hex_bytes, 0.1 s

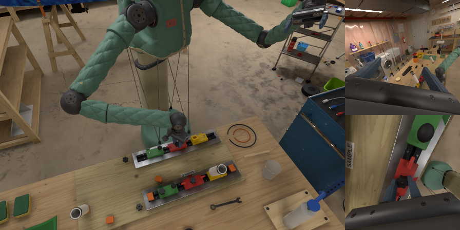R 19 1057 678, 0 100 0, -80 0 60, 28. L 512 442 823, -53 7 -84, -75 42 51, 110. Base. Camera 1124, -1 76 64, 100 1 0

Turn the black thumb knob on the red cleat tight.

8008008008008008009DA800800800800800800000800800800
